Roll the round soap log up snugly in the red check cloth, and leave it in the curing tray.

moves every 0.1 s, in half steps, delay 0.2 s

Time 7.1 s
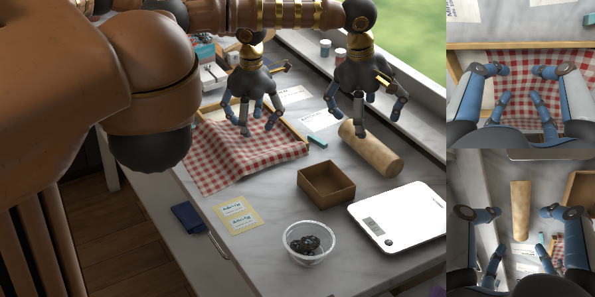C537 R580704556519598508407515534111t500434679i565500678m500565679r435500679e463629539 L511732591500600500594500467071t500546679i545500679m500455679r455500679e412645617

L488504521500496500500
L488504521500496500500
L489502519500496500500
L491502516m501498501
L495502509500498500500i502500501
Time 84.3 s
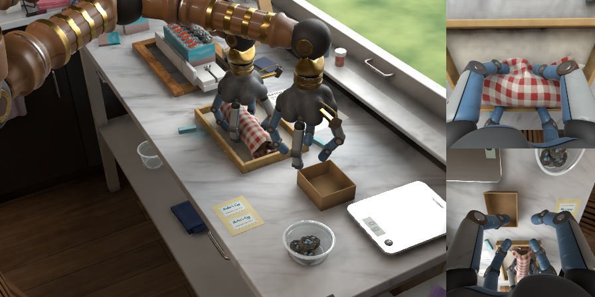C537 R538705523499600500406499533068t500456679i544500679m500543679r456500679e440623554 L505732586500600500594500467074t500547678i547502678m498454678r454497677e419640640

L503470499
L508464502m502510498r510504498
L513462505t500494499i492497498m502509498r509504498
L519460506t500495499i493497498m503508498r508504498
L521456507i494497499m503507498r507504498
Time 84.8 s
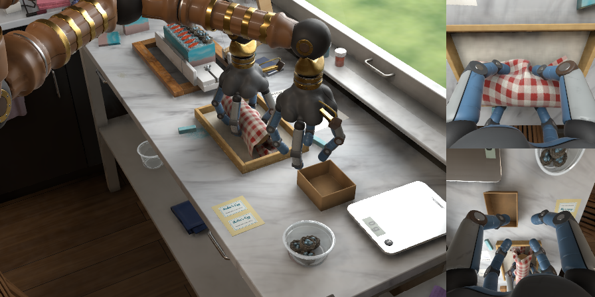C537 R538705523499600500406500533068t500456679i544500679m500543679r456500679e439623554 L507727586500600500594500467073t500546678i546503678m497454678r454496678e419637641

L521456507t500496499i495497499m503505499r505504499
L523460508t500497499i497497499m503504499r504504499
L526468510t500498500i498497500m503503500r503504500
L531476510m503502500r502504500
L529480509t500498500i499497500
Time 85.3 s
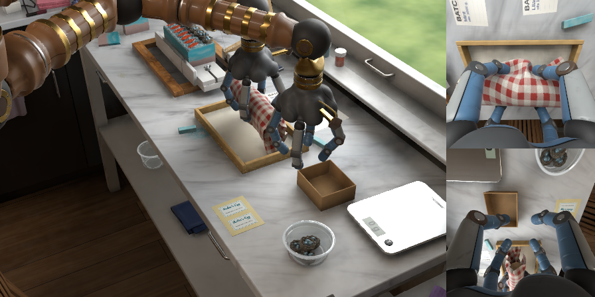C537 R538705523499600500406500533068t500456679i544500679m500543679r456500679e439623554 L512718589500600500594500467073t500546679i546503678m497453679r454496678e422632639

L524484506
L514488503
Lr502503499
Lt500498499
Lm503503499
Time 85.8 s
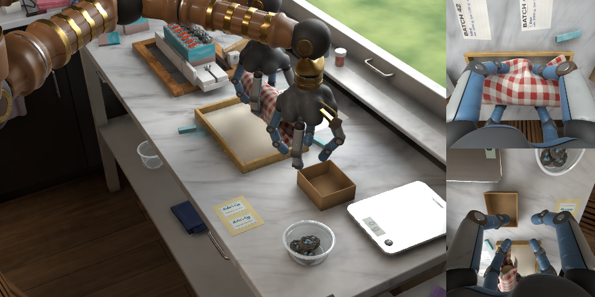C537 R539705523499600500406499533068t500456679i544500679m500543679r456500679e439623554 L520714592500600500594500467076t500547679i548503679m497452680r453497679e425630635

hold
hold
hold
hold
hold
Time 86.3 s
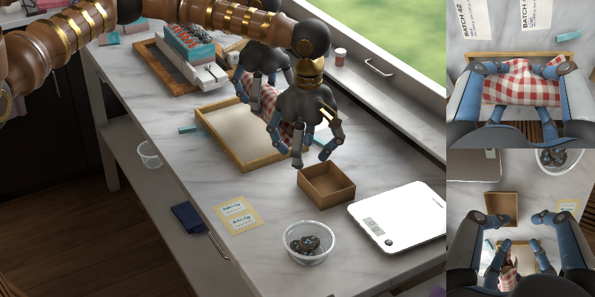C537 R538705523499600500406499533068t500456679i544500679m500543679r456500679e439623554 L520714592500600500594500467076t500547679i548503679m498452680r452497679e425630636

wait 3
L497506496
L497520496e502526492
L496532495e506530490
L495542497
L495542497
L494536494
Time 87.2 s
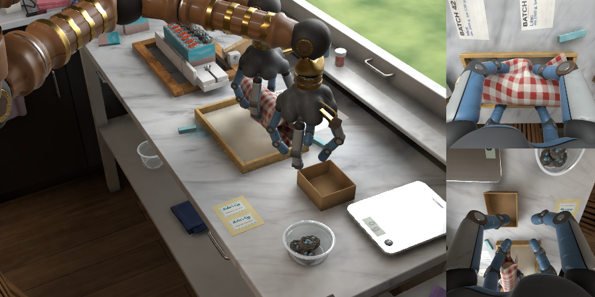C537 R538705523499600500406500533068t500456679i544500679m500543679r456500679e439623554 L519718591500600500594500467076t500547679i548503679m498451680r452497679e425634635

L494530494
L493524496r502503500
L495514497
L496510495m502503499
L497504496t500500499i499497500m502501499r501503500
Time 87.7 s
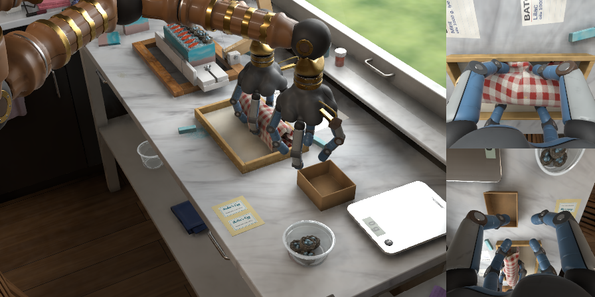C537 R538705523499600500406499533068t500456679i544500679m500543679r456500679e439623554 L518730591500600500594500467076t500547679i548503679m498451680r452497679e425639634

Lt500503500i502498500m502498500r498503500
Lt500505500i504498500m502496500r496503500
Li504498499r496502499
Li504499499m501497499r497501499
Li504499500r498501499
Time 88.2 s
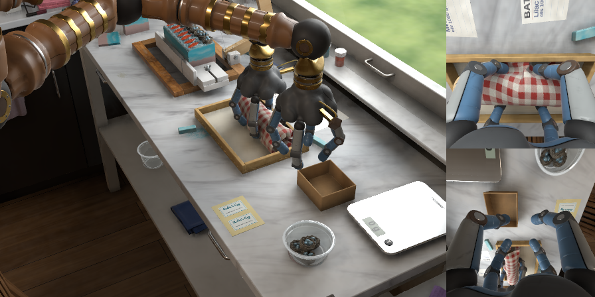C537 R538705523499600500406500533068t500456679i544500679m500543679r456500679e439623554 L518732591500600500594500467081t500550679i550501679m499450679r450499680e425640634

L498498499
Lr500501500
L497498498i503500501r501500501
L493498496
L488498493r501500500
L483498490i501500500
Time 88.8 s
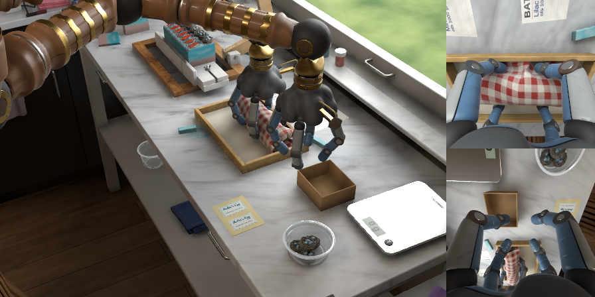C537 R538705523499600500406499533068t500456679i544500679m500543679r456500679e440623554 L518732591500600500594500467086t500553679i554500679m500447678r447500679e425640634

L477498487
L476498486i499499500
L474498485i498499499
L474498485
L476498486i497499499
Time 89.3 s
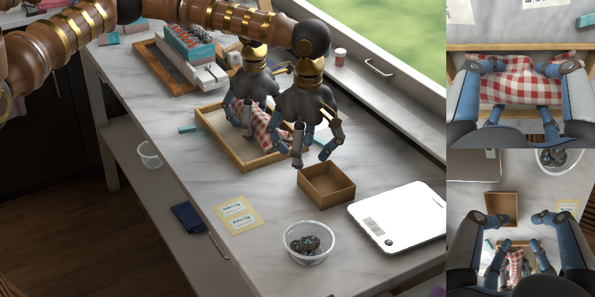C537 R538705523499600500406499533068t500456679i544500679m500543679r456500679e439623554 L512732588500600500594500467087t500553679i556500679m500447678r448500679e422640637

L476500486
L476500486i497499500
L476500486
L479500488t500499500
L484500489i497499500
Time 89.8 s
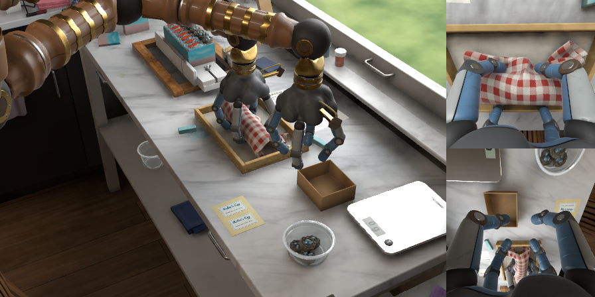C537 R538705523499600500406499533068t500456679i544500679m500543679r456500679e440623554 L507732586501600500594500467087t500553679i554500679m500447678r448500679e419640640

L489500491
L492500493
hold
hold
Lt500497500i496500500m500502501r503500500
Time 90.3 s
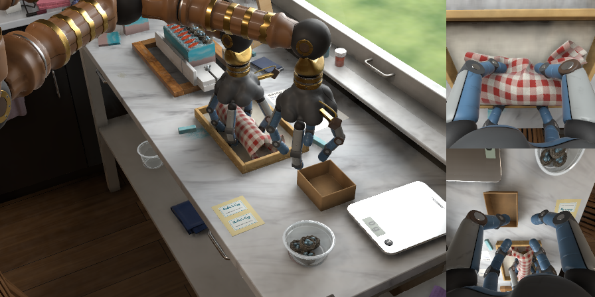C537 R538705523499600500406499533068t500456679i544500679m500543679r456500679e440623554 L503732584500600500594500467086t500553679i553500679m500447678r448500679e418640641

Lt500495500i495500500m500504500r505500500
Lt500495500i495500500
Lt500498499i497500499r502500499
Lt500495498i492500498m500507498r507500498
L497500498t500491497i488500496m500511497r512500496
L497498498t500490498i487499497m500512497r513501497
L498492499r512502497
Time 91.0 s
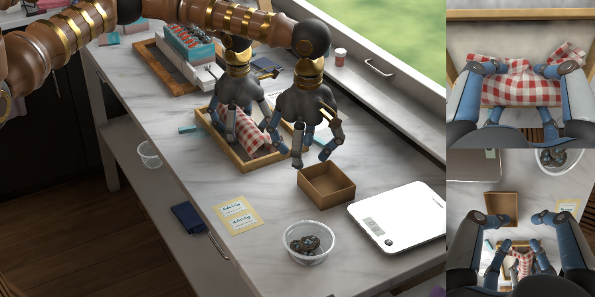C537 R538705523499600500406499533068t500456679i544500679m500543679r456500679e440623554 L503732584500600500594500467078t500550679i549501679m500451678r451499679e418640641

L499484497
L499472497i490498497
L497460496i491497498m503508498r510504498
L496446495t500495499i493497499m503506499r508504499
L494436494t500496499i495497499m503505499r506504499
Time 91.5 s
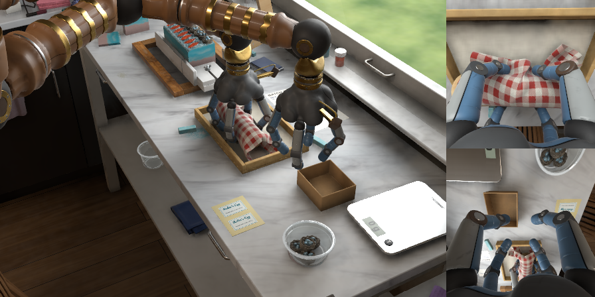C537 R538705523499600500406499533068t500456679i544500679m500543679r456500679e439623554 L503731584500600500594500467073t500546678i546503678m497454678r453496678e418639642

L493434496t500497499i496497499m503504499r505504499
L494434494t500498500i497497499m503503499r504504499e502478501
L490434492i498497499m503502499
L489434491r503504499
L488430493t500498499i498497499
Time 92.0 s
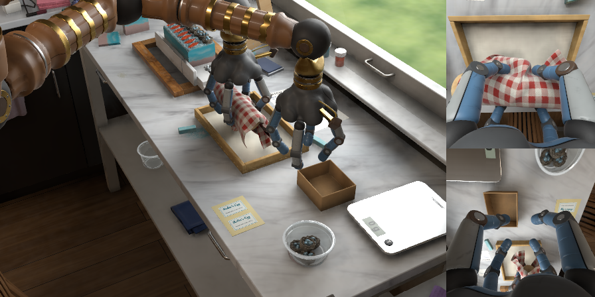C537 R538705523499600500406499533068t500456679i544500679m500543679r456500679e439622554 L501714583501600500594499467073t500546679i546503679m497453679r453496679e417631644

L487428490m503502500r503504500
L484428491r503504500
L487432490t500498500
L490444492i497497499m503503499r503504499
L492458493t500499500
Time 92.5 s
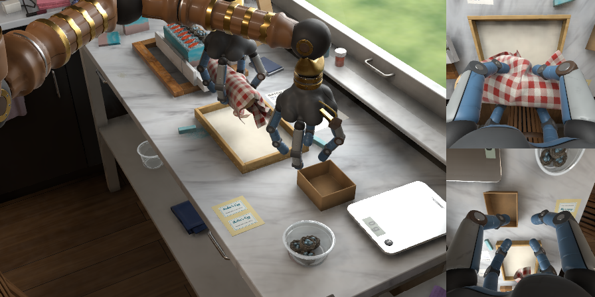C537 R538705523499600500406499533068t500456679i544500679m500543679r456500679e440622554 L498696581501600500594499467077t500547679i548503679m497451680r452496679e415621646

L494476494
Lr503503499
hold
hold
hold
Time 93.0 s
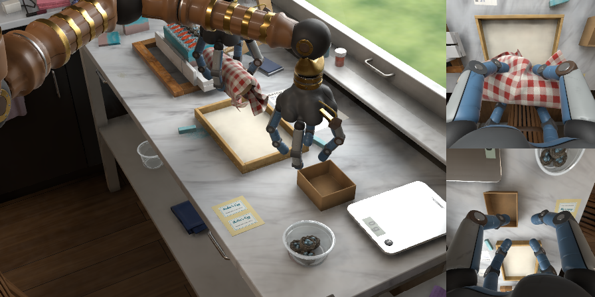C537 R538705523499600500406499533068t500456679i544500679m500543679r456500679e440622554 L496687581500600500594500467078t500548679i549503679m497450680r452497679e415616646

hold
hold
hold
Li496497499
hold
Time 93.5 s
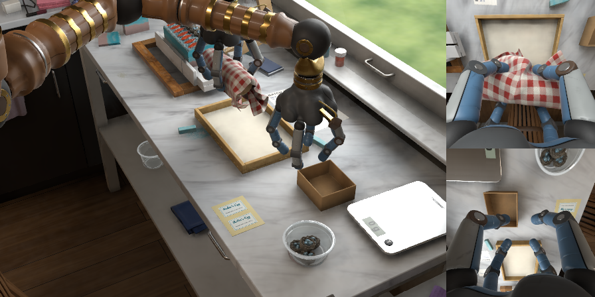C537 R538705523499600500406500533068t500456679i544500679m500543679r456500679e439622554 L496688581500600500594500467079t500548679i549503679m497449680r452497679e415616646

hold
hold
R506490501500498500500
R516480504500494500500
R528468511500488500500
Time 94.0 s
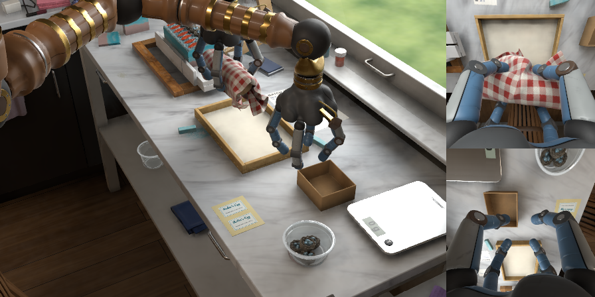C537 R538705523499600500406499533068t500456679i544500679m500543679r456500679e439622554 L496688581500600500594500467079t500548679i550504679m497449680r452497679e415617646

R540456518501486498500
R548448520501484498500
R548448520500482500500
R547448522500482500500
R548448525501482498500
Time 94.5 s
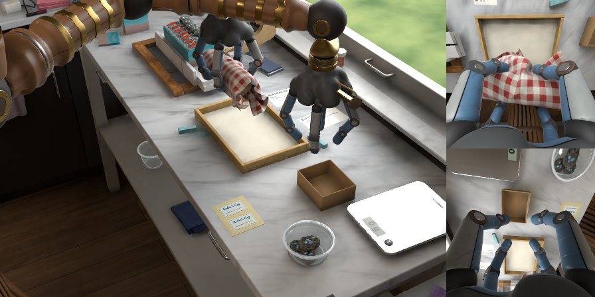C537 R546697526500600500403500524068t500456679i544500679m500543679r456500679e446618551 L496688581500600500594500467079t500548679i550504679m497449680r452497679e415617646

R544450527503482499500
R541454530503480499500
R541456534501480498500
R540458536501480498500
R536460534503482499500
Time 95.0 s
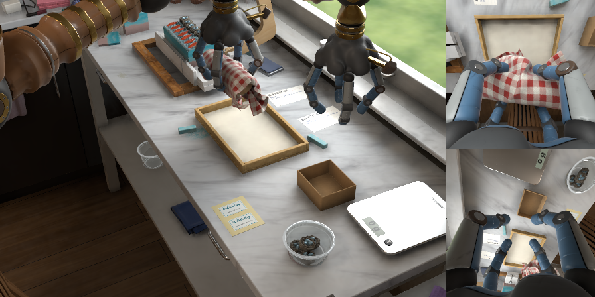C537 R560683534499600499400499506068t500456679i544500679m500543679r456500679e457611544 L496688581500600500594500467079t500548679i550504679m497449680r452497679e415616646

R534464530503484499500
R525472521503486499500
R514482512503490499500
R504490505
hold
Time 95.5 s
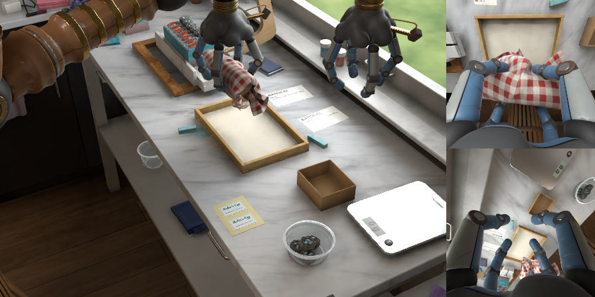C537 R572672545499600499401499487068t500456679i544500679m500543679r456500679e467607535 L497688581500600500594500467079t500548679i550504679m497449680r452497679e415616646

hold
hold
L510502503
L523510508
L540522515
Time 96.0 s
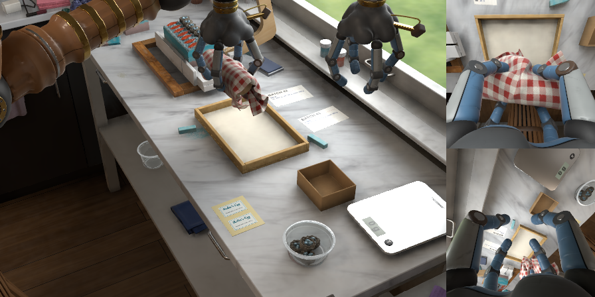C537 R573671546499600500401499485068t500456679i544500679m500543679r456500679e468606534 L496688581500600500594500467079t500548679i550504679m497449680r452497679e415616646

L552530522
L557534525t500497499
L559536526
L555544524
L549548523t500501500i501500500m500501500r498500500
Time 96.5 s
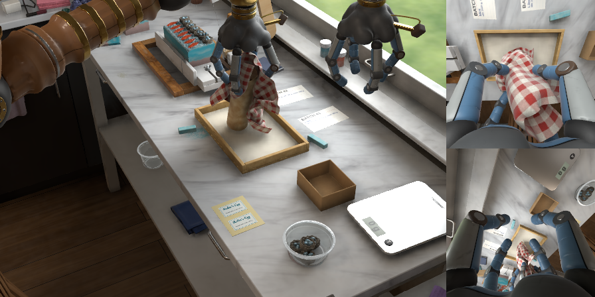C537 R573671546500600500401500485068t500456679i544500679m500543679r456500679e468606534 L509695586499600500594501467074t500547679i546500679m500453679r454499679e420620641

L533548514m500499500
L513530505t500501500m500499500
Lm500501500
hold
L497498498500500500500t500498500m500504500r501501500
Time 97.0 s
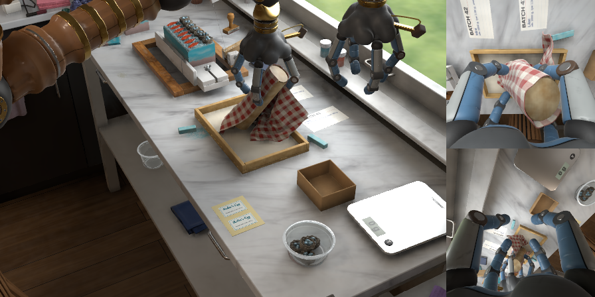C537 R573671546499600500401500485068t500456679i544500679m500543679r456500679e468606534 L520706591499600500594501467078t500548679i547500679m500451679r453500679e426626635

hold
Lr502501500
Lt500498499m499504499
Lm499505499
hold
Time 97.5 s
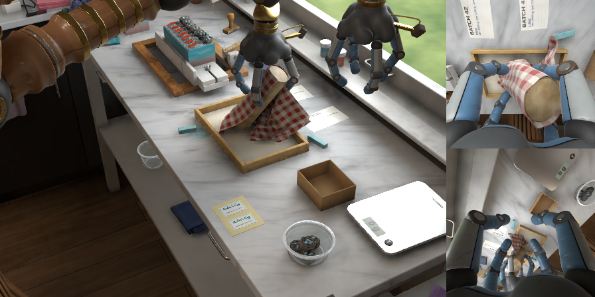C537 R573671546499600500401499485068t500456679i544500679m500543679r456500679e468606534 L520707591498600500594502467078t500548679i547500679m500451679r452500679e426626635

Lt500498500r503500500
Lm500505499
Lm500506499
R495500493 Lt500499499i497500500m500503499r505500499
R488502477500506500500 L497498496t500496499i496500499m500507498r507500498
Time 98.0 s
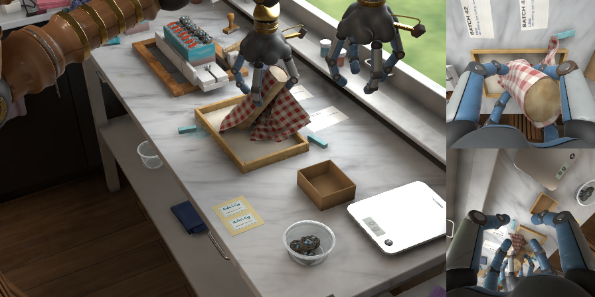C537 R573671546499600500401499485068t500456679i544500679m500543679r456500679e468606534 L520707591498600500594502467077t500548679i547500679m500451679r452500680e426626635

R479506456500512500500 L495498493t500491497i489500497m500513496r514500496
R470510435500518500500 L494496490500500496500t500486496i484500494m499520493r520500493
R462512420500522500500 L494496485t500491497i491500497m498516495r514500495
R462512412500522500500 L494498483t500497500i501500501m497510498r507500498
R463514411497524501500 L492498482t500498500i501499501m497510498r507499498
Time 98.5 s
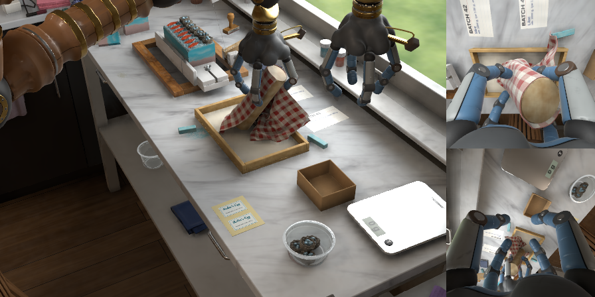C537 R567673535500600501400500496068t500456679i544500679m500543679r456500679e463606539 L519707590499600501594502467068t500541677i536501675m503453678r458501678e426626635

R463516411497524501500 L493498480503500499500
R462516412499524502500 L492498477504500500500m497509498r506499498
R462514412499524502500 L490498476504500500500
R462514412497522501500 L489498475504500500500
R462514412497522501500 L486498476504500500500
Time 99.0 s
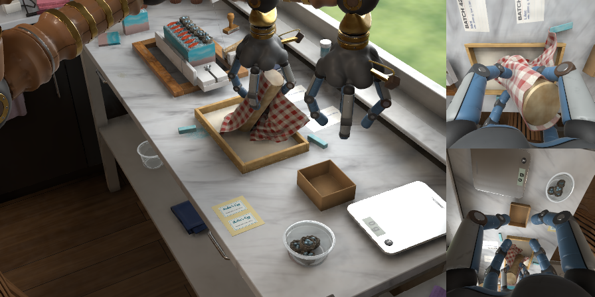C537 R558677513500600501401500517068t500456679i544500679m500543679r456500679e457607543 L517707586498600503594503467068t500543678i538500676m502455678r458501678e427625634

R460514411499524502500 L485498478506500501500t500495499i498500500m498509498r507500498
R460514411499524502500 L487498479506500501500t500494498i496500499m499509497r508500497
R462514412497524501500 L490498476507500504500t500493498i494500498m499510497r510500497
R463514415497524501500 L498500476509500505500t500492498i492500498m499511497r511500497
R463514415499524502500 L506500473510500506500t500491497i491499497m499511497r512500496
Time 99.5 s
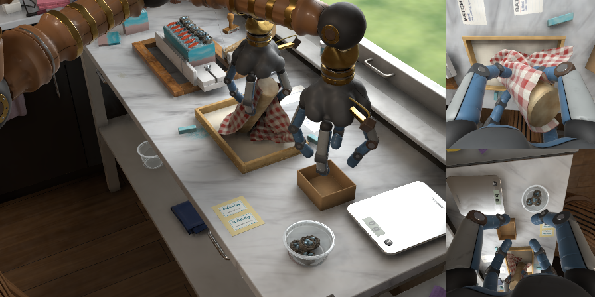C537 R546682486500600501409500541068t500456679i544500679m500543679r456500679e458608543 L514707579496599509594507467065t500543678i539501677m501458678r459500678e429624631

R462514412499524502500e530520480 L508502473510500506500t500490496i489499496m499513496r514501495
R462514412499522502500 L508502473511500504500t500489496i488500496m499514495r516501494
R464512421500520500500 L509502475511500504500i488500496
R468510434498518499500 L509504475511500504500t500490497i489500497m500513496r515501495
R479506459497512501500 L509506475511500504500r514501495
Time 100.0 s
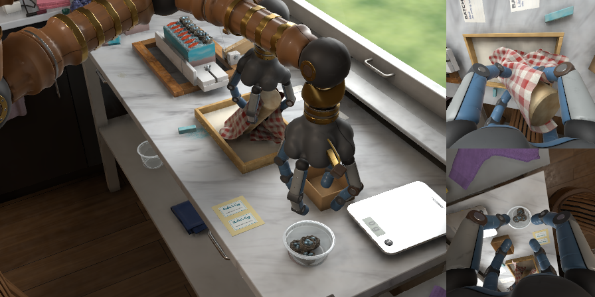C537 R537686465500600501419500559068t500456679i544500679m500543679r456500679e464611539 L515708574491598519594515469064t500542678i539500677m500459678r459499678e437622620

R491500483 L508506477511500504500t500491497i490500497m500512496
R495498497 L505504482509500505500m500511497r513501496
R497498501500500500500 L502502488505500503500t500492497i492500497m500510497r512501496
Lt500493498i493500498m500509498r511501497
Li494500498m500508498r510501497
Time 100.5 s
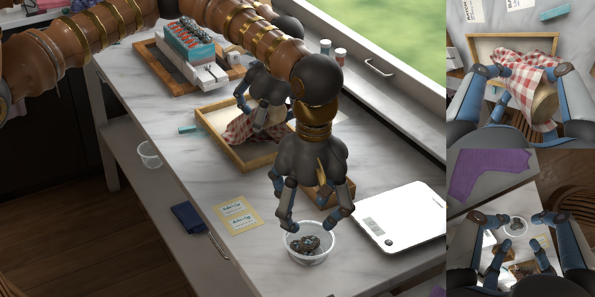C537 R532688455500600500425500566068t500456679i544500679m500543679r456500679e467612536 L518710568485594530593524471064t500542679i540500678m500459678r458499679e444623606

L497496501t500494498m500507498r509501497
Li495500499r508501497
Lt500495498i497500499m500505498r507501497
Lt500496499m500504499r506501498
R495498502 L497496501i498500500
L496496503
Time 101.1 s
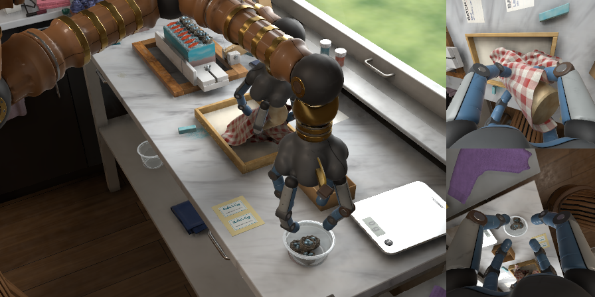C537 R533688455500600500425500566068t500456679i544500679m500543679r456500679e467611536 L518710567485594531593525471065t500543679i540500678m500458678r458499679e445623604

R496496503 Lr506501498
Lm500503499r505501498
Lt500496499i499499500m500502500r504501499
Lt500497499i500499500m500501500
Lr503501499
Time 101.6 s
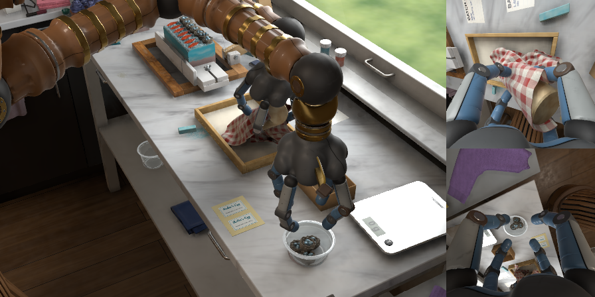C537 R532687455500600500425500566068t500456679i544500679m500543679r456500679e467611536 L518710567485594531593524471065t500543679i540501678m500458678r458499679e445623605

L497496501
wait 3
Lm500501500
Lt500498499
hold
hold
Lt500497499
Lm500502499
Lt500496499r504500499
hold
Li499500500
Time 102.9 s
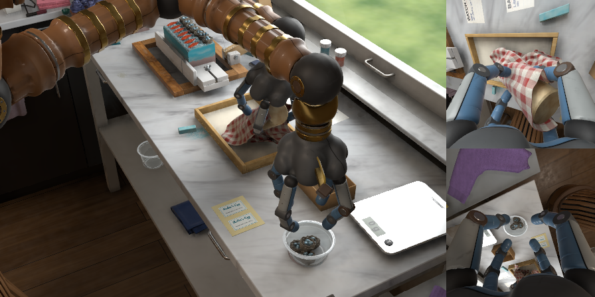C537 R532688455500600500425500566068t500456679i544500679m500543679r456500679e467611536 L518710567485594531593524471066t500544679i541500679m500458679r457500679e445623605

hold
Lt500497499
hold
Li500500499m500501500
hold
Lr503501499
hold
Li499500500m500502499r504501498
Lt500496499m500503499r505501498
hold
Li498500500r506501499
hold
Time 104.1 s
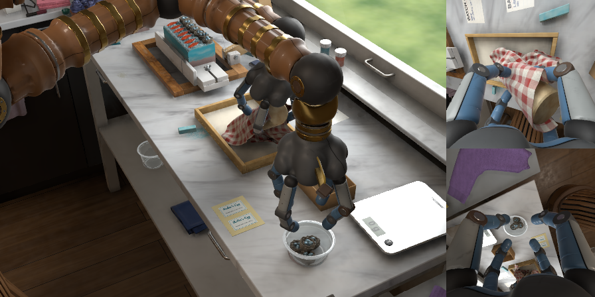C537 R532688455500600500425500566068t500456679i544500679m500543679r456500679e467611536 L518710567485594531593524471065t500543679i541500678m500458679r457499679e445623605

Lr505501499
Li499500500m500502500
Lt500497499r504501499
Lm500501500
Li500501500
hold
Lr504501499
Lt500494498i496500499m500505498r508501497
Lt500498499i499499500m500502500r504500499
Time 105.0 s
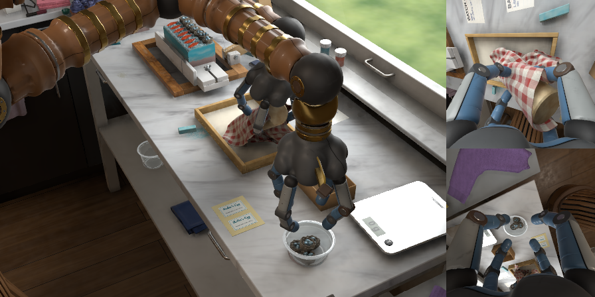C537 R532688455500600500425500566068t500456679i544500679m500543679r456500679e467611536 L518710567485594531593524471066t500543680i541500679m500458679r457499680e445623605

Lt500495498i495499498m500506498r508501497
Lt500490496i489499496m500512496r515501495
Lt500485495i482500493m500519493r521501492
Lt500485495
Lr521501492
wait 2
L495500504501500498500i484500494
L492504510503502499500m500517493
